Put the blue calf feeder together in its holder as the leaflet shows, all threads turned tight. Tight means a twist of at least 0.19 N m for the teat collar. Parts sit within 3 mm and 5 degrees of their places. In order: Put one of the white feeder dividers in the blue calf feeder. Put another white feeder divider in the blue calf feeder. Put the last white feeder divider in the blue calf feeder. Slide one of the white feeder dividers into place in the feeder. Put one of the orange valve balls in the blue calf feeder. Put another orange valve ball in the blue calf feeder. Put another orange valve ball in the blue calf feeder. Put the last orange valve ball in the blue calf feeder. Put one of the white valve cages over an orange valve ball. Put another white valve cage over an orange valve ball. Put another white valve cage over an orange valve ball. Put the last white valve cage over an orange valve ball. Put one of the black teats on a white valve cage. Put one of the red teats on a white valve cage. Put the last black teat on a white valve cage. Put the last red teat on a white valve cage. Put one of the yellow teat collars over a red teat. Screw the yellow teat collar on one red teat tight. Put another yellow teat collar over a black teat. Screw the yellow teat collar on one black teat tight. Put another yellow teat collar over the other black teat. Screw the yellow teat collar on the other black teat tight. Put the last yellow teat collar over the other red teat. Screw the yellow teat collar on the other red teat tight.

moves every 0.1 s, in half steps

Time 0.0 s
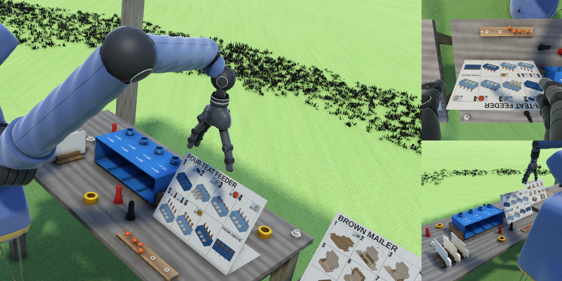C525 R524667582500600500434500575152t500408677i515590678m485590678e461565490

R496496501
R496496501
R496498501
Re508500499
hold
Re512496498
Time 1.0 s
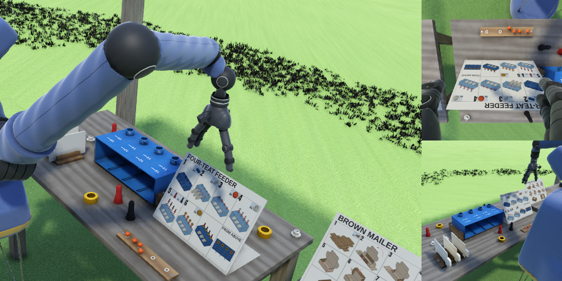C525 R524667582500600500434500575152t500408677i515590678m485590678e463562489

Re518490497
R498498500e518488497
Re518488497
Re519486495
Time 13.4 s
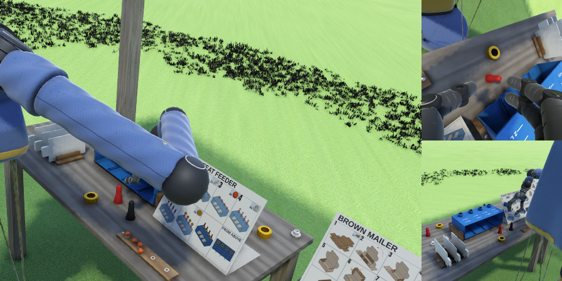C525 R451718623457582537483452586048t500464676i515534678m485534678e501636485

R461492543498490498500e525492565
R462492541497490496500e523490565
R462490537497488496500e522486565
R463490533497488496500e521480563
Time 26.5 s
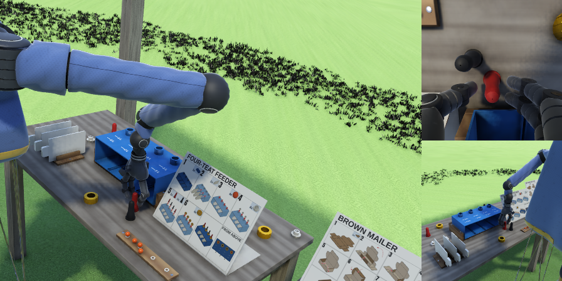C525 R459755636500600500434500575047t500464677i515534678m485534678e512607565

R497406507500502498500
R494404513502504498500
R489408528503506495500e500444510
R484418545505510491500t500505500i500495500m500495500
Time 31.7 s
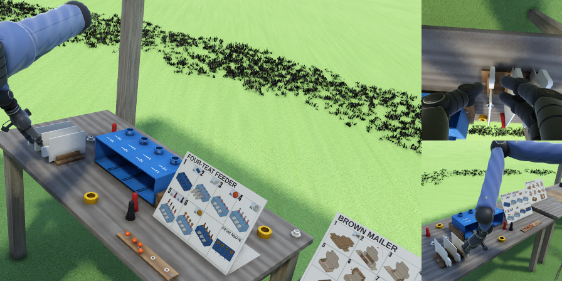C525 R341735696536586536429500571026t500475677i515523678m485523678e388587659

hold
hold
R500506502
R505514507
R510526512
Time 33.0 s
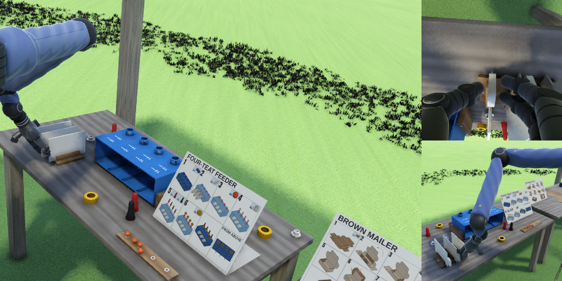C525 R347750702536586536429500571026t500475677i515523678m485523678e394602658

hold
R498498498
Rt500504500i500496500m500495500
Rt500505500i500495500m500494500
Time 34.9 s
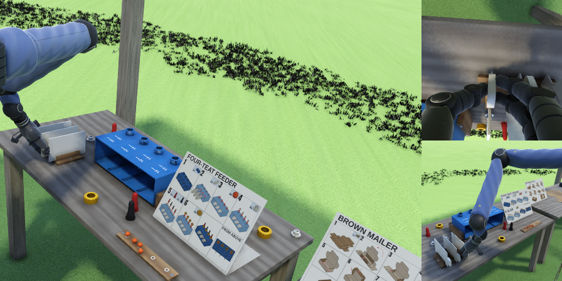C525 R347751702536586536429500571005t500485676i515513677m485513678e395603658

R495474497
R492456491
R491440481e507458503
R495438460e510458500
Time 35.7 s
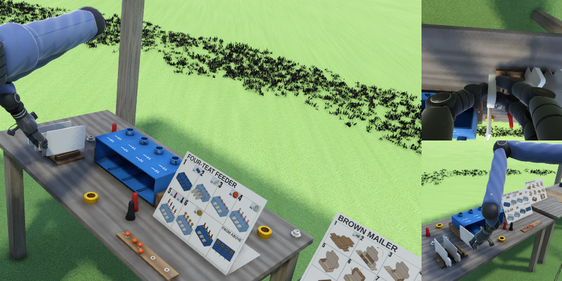C525 R351734685535586536429500571005t500485676i515513677m485513678e403590656

R567494419
R569502421
R570504423
R570504425e557502478
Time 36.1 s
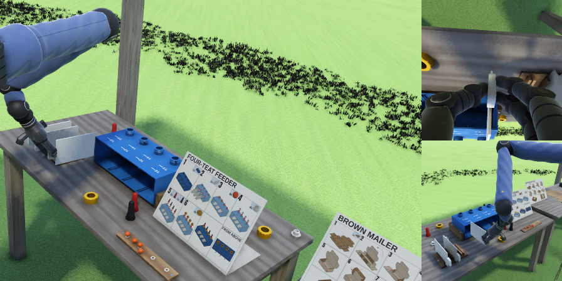C525 R367734668535586537429498570005t500485676i515513677m485513678e416589651

R570506425502500498500e553500477
R572506425
R572504425
R572504426
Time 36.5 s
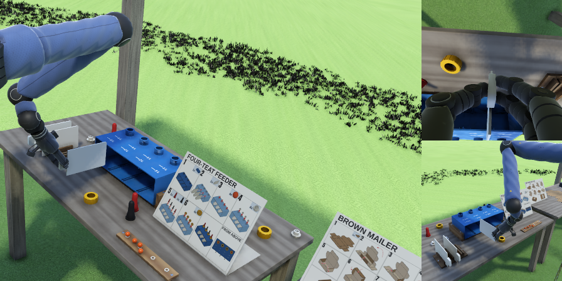C525 R383736651535586538429498570005t500485676i515513677m485513678e429590645

R572506426e569508464
R572508425502500498500e566512460
R568510425e575516450
R568514425e585522443
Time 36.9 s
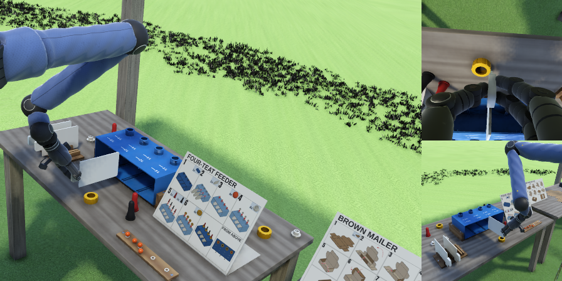C525 R397738637535585538429498570005t500485676i515513677m485513678e444592636

R567516429e586522432
R563526432e595534418
R552526446502500500500e601538403
R534526462e593546403
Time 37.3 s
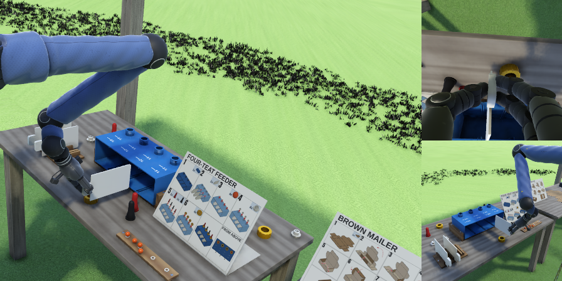C525 R413744621535585539429498570005t500485676i515513677m485513678e463599620

R518520477e574544414
R504510489e547528443
hold
hold
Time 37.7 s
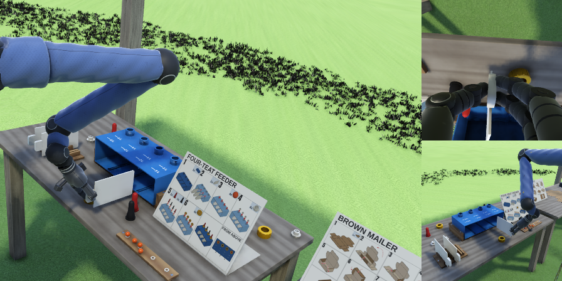C525 R416747618535585539429497570005t500485676i515513677m485513678e472605610

hold
hold
hold
hold
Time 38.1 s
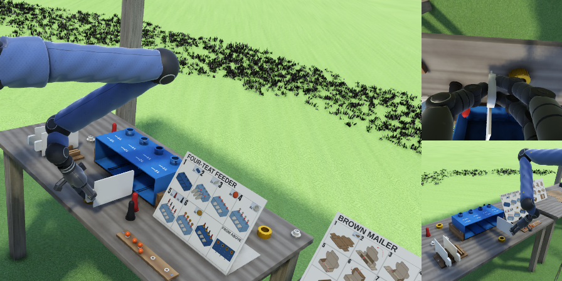C525 R416747618535585539429497570005t500485676i515513677m485513678e472605610

R493494497
hold
hold
hold
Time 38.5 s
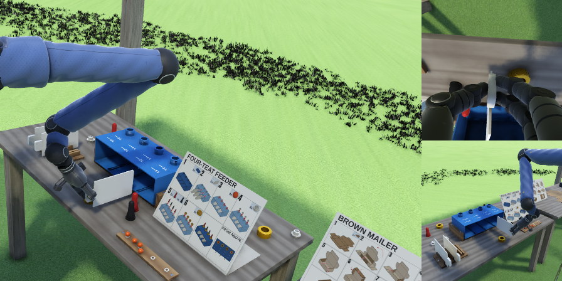C525 R416747618535585539429497570005t500485676i515513677m485513678e472605610

R500498500502500498500e519508478
R505502503e528514463
R510504508501500496500e540522448
R515504514501498496500e549526433
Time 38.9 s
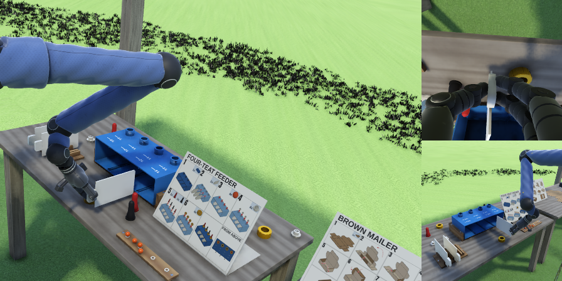C525 R418748620536585539429498570005t500485676i515513677m485513678e475609605

R518500519e555520417
R520498521e554516411
R521494525e549512410
R523496526e549514406
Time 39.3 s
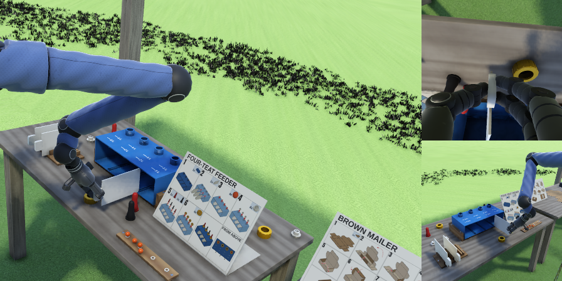C525 R423748625537584539428499569005t500485676i515513677m485513678e485613590

R530494533e551518394
R540494542e546518391
R547494547e536500413
R548494553i500481492m500477489
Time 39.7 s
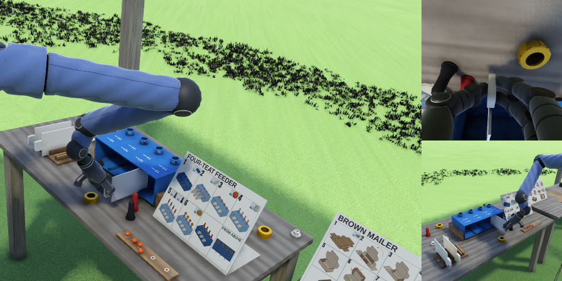C525 R433748634537584539428499570005t500485676i515513677m485513678e493616572

R546496553
R550494554
R550494552e512480474
R549494550e505480485
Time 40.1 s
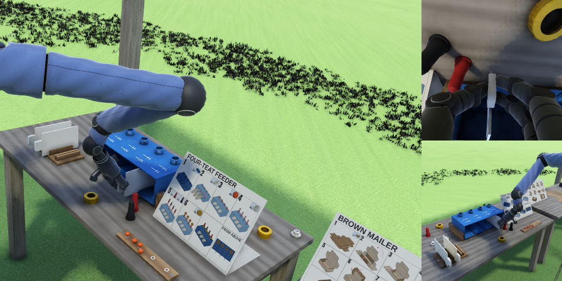C525 R443748644537584539428499569005t500485676i515513677m485513678e495612567

R542496541
R535496537
R527494528
R520494521
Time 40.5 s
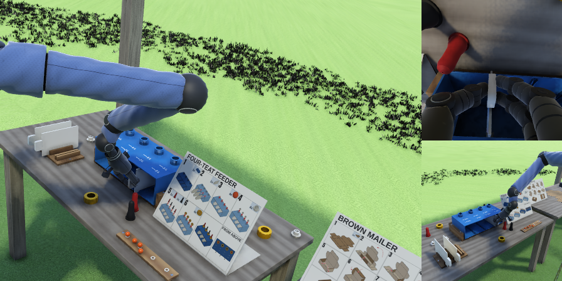C525 R453748654536584540428499569005t500485676i515513677m485513678e496610565

R511496514
R508496511
R503496506
R500496502
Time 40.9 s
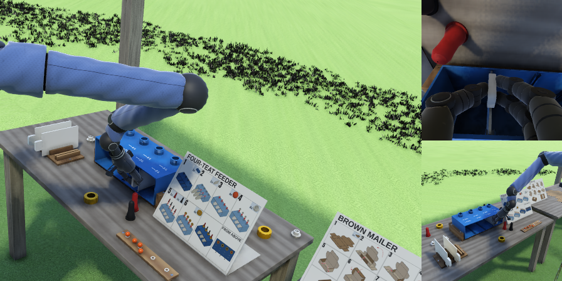C525 R455748657536584540428499569005t500485676i515513677m485513678e496610565

hold
Rt500519491i500485494m500482492
Rt500507497i500495498m500494497
Rt500499500i500501500m500501500
Rt500498500i500502500m500502500
Rt500497500i500503500m500503500
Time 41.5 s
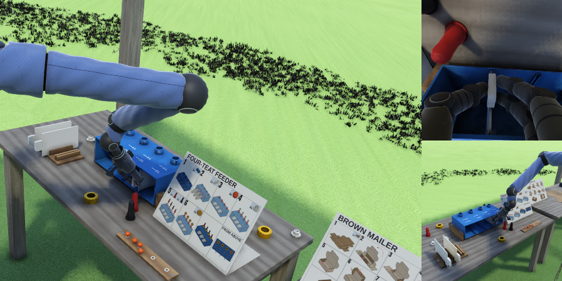C525 R455748657537584540428499569010t500483676i515515678m485515679e496610565

Rt500496500i500504500m500504500
Rt500492500i500508500m500508500
Rt500494500i500506500
hold
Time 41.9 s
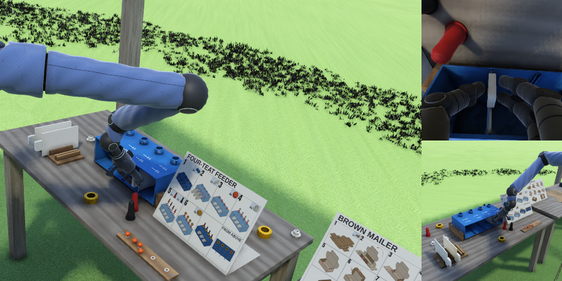C525 R455748657537584540428499569021t500477676i515521678m485520678e496610565

hold
hold
hold
R488488490e498492502
R474480478e500492500
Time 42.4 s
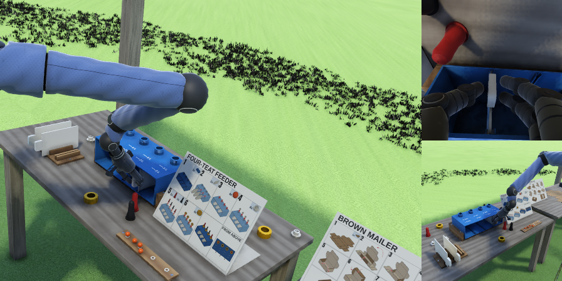C525 R455748657537584540428499569025t500475676i515523678m485524679e496609565

R452468470e499496504
R433460465e489498520
R415462480e479498556
R402468499e463502592
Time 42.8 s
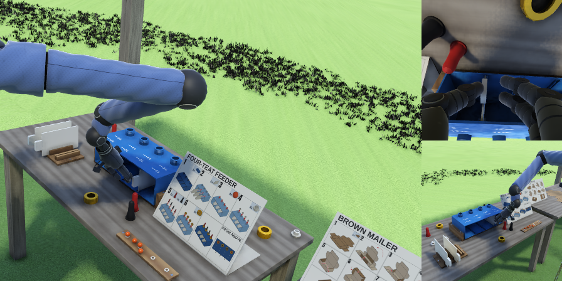C525 R444741650536584540428498569025t500475676i515523678m485524679e494608571

R398476518498502498500
R398482532496502499500
R397488540e427510626
R400490544e421508619
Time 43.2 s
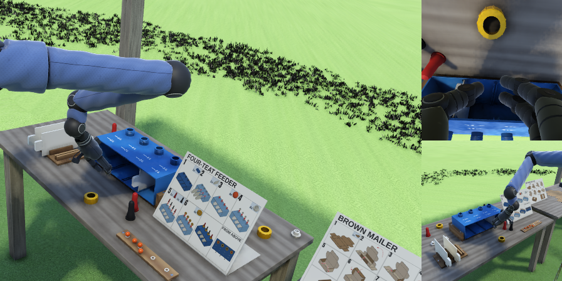C525 R420737656536585539428499569025t500475676i515523678m485524679e480610598

R403492547e420508609
R403494549498502500500e418510598
R403494551e418510587
R403496551e417508581
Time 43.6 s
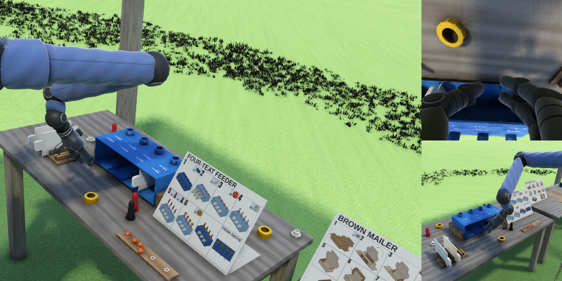C525 R400736667536585538428499570025t500475676i515523678m485524679e462611620

R407496549e407480585
R413496546e406470579
R411494548498500500500e401460574
R411496548e410466564
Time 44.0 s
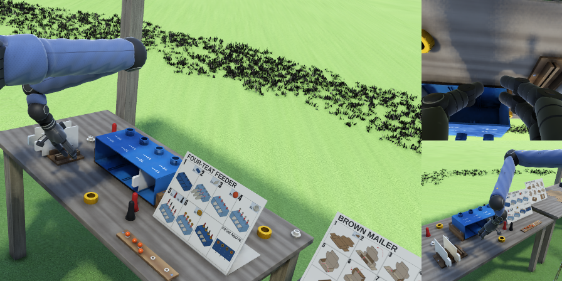C525 R382736677536585538429500570025t500475676i515523678m485524679e439606639

R409494548e401464560
R411496548e402468554
R409494548498500502500e398462546
R409496548e400466542
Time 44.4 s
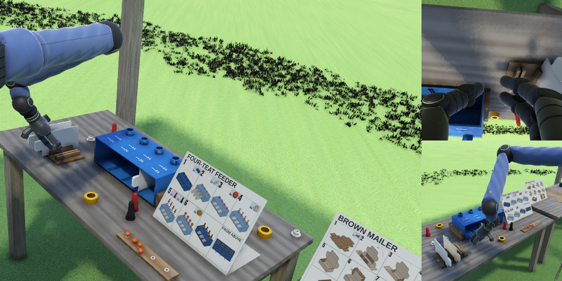C525 R361736690536586537429500570025t500475676i515523678m485524679e415597652

R405494551e401480538
R405494551e396478530
R407494551500500502500e401480525
R413498546e418502518
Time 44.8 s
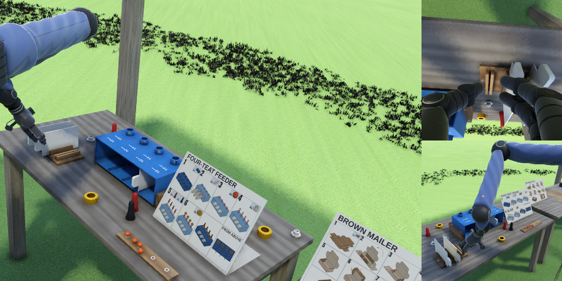C525 R340736701536586536429500570025t500475676i515523678m485524679e392592659

R430496539
R452496525500500500500
R474496513
R488498502500500502500
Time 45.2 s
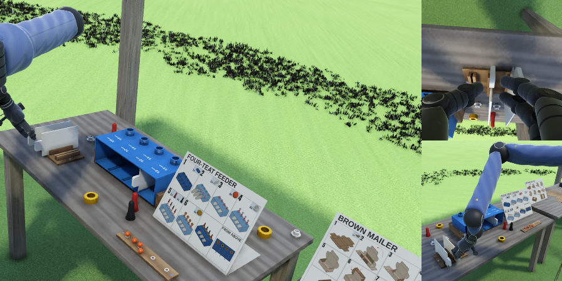C525 R329735707536586536429500571025t500475676i515523678m485524679e381594661

R498498498
hold
hold
hold
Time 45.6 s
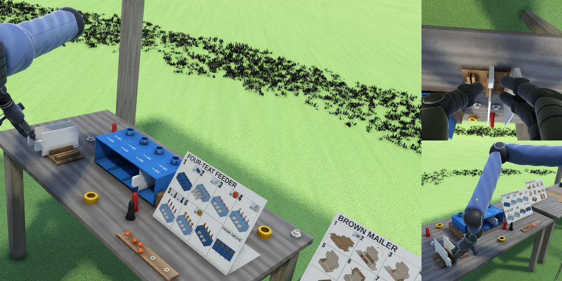C525 R329735708535587536429500571025t500475676i515523678m485524679e382594661

hold
R500498498
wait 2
R500500498
R502506502
R505514505
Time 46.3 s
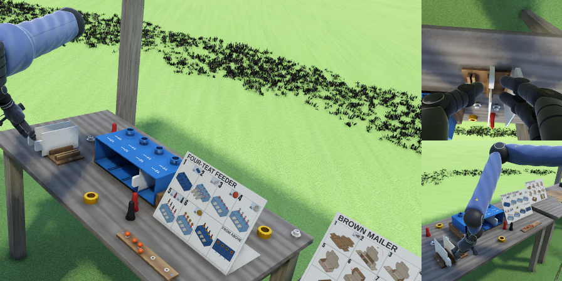C525 R330736708535587536429500571025t500475676i515523678m485524679e382595660

R510526510
R515536516
R515538516e500532498
R513538514500502500500e496530499
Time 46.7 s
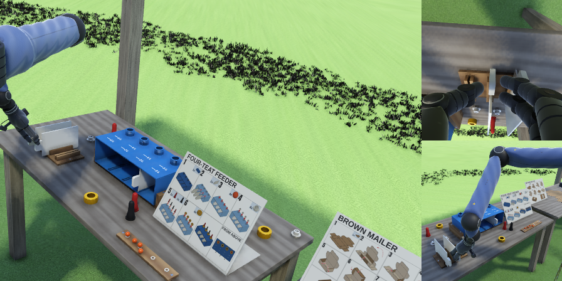C525 R333744711535587535429500571025t500475676i515523678m485524679e383600660

R512532512e500528498
R510522510e502522498
R507518505
R503510504
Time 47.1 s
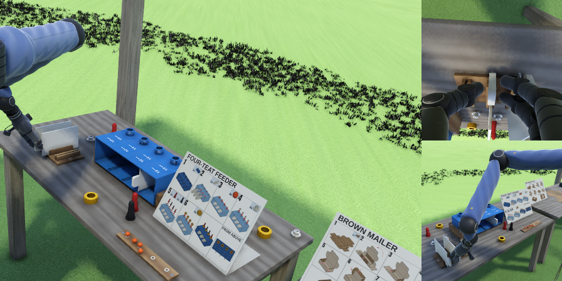C525 R335750713536587535430500571025t500475676i515523678m485524679e383604660

hold
hold
Rt500503500i500497500m500495499
R500498498t500504500i500496500m500494499
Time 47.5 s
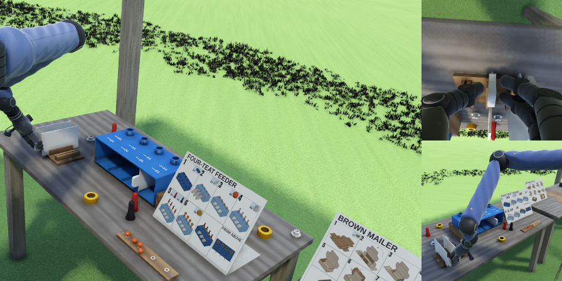C525 R335751714536587535430500571023t500476676i515522678m485522678e383605660

Rt500504500
Rt500504500i500496500m500495500
Rt500504500i500496500m500496500
Rt500504500i500496500m500496500
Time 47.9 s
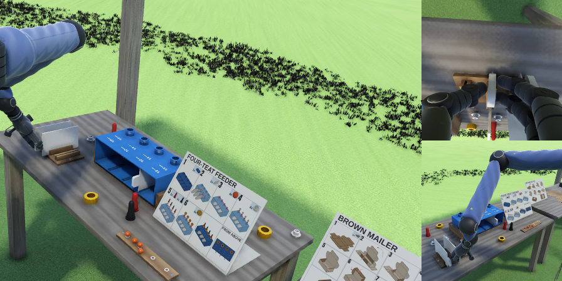C525 R336751714536587535430500571014t500481676i515518678m485517678e383605660

Rt500504500i500496500m500495500
Rt500504500i500496500
Rt500499500i500496500m500501500
Rt500505498i500497499m500496498
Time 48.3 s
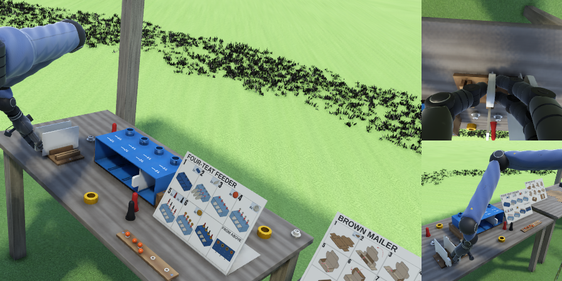C525 R336751714536587535430500571010t500482677i515514678m485515678e383605660

Rt500516493i500490496m500488495
Rt500525487i500483492m500480491
Rt500526486i500481491m500479490
R498496498m500478490
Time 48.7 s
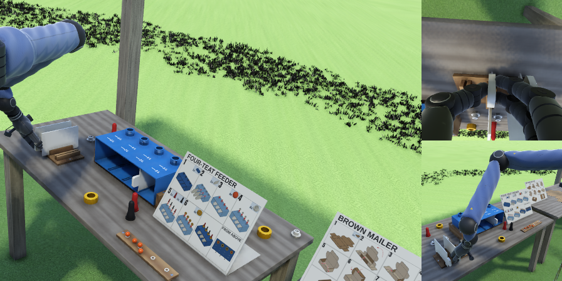C525 R336751714535587535430500571005t500485675i515513677m485513677e383605660

Rt500525487i500481491
hold
hold
R498488498
R497474496
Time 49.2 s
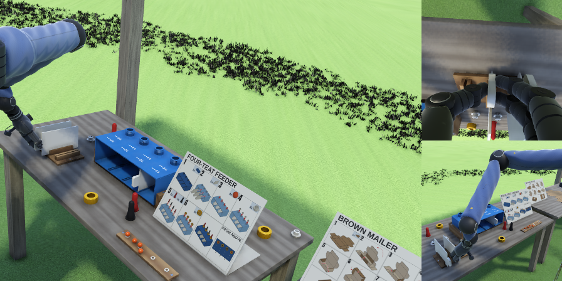C525 R335749714535587535430500571005t500485675i515513677m485513678e384604660

R496458490
R499446480e506460501
R509448460e518458499
R524458441502500498500
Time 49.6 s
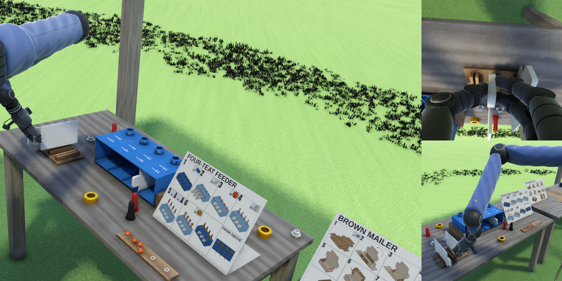C525 R337739707535587536430499571005t500485675i515513677m485513678e387596660

R542476428
R555490421
R565496420502500498500e557492488
R567498419e554490486
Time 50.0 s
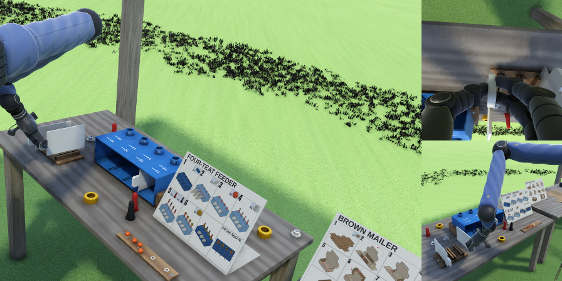C525 R350737690535586537429499570005t500485675i515513677m485513678e399592657

R564500422e556496484
R566500422500500498500e558500484
R566502424e556498482
R568500423502500498500e555500480
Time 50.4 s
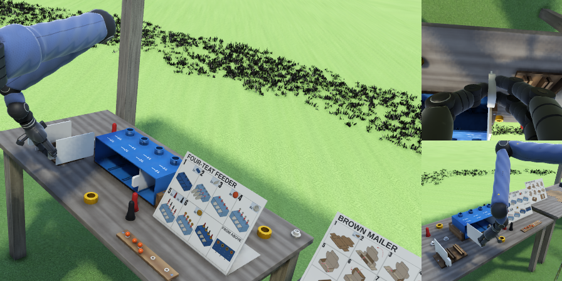C525 R365737674535586538429499570005t500485675i515513677m485513678e411591653

R567500421e555502480
R566504422e553504481
R568504423500500498500e557504476
R566506424502498498500e556510474
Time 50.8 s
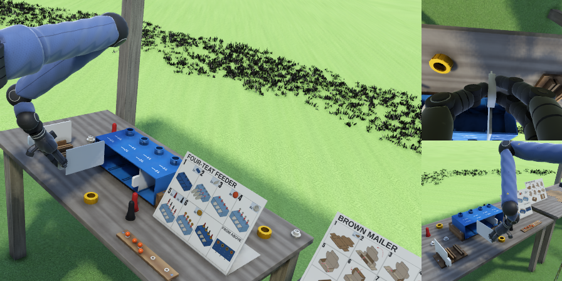C525 R380739657536585539428498570005t500485675i515513677m485513678e423591648

R566508424e556512472
R564512426
R557520433
R551526440
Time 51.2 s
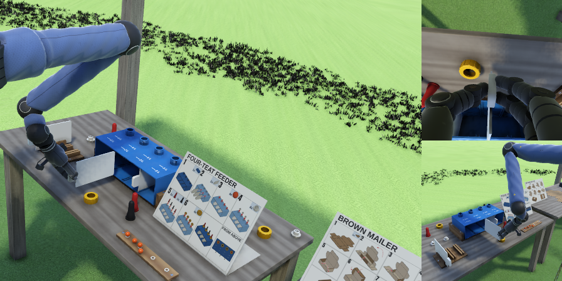C525 R393742643535585539428498569005t500485675i515513677m485513678e435595642

R534524460501500496500
R518520477e513524494
R503508491e508510497
Re510500496
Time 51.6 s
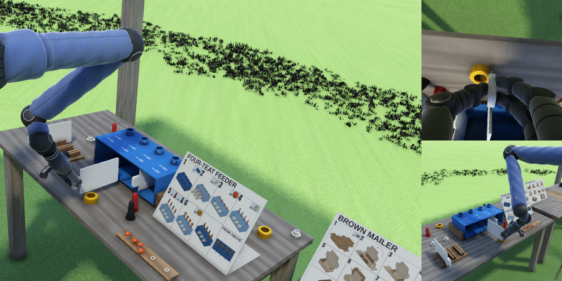C525 R398747637536584540428499569005t500485675i515513677m485513678e438600640

hold
hold
R500500502500502500500
R501502508500504500500
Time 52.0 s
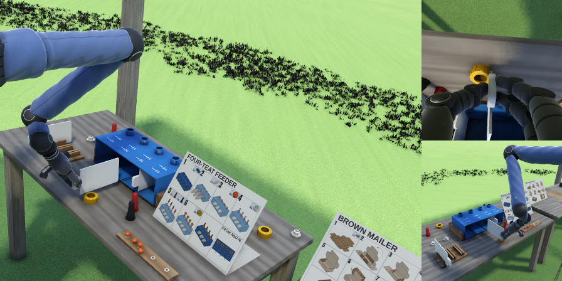C525 R398747637537584539428499570005t500485675i515513677m485513678e439599640

R505504515500504502500e545512468
R508504521500504502500e567524452
R518502523e564518450
R523500524502502500500e564516450
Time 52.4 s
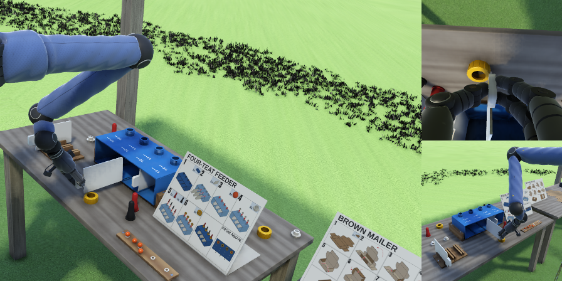C525 R401748642537585538430498572005t500486675i515513677m485514678e448602633

R523500526t500524488e575524438
R527502526502498500500e581528429
R540502534502496500500e585526416
R550502542e590524409
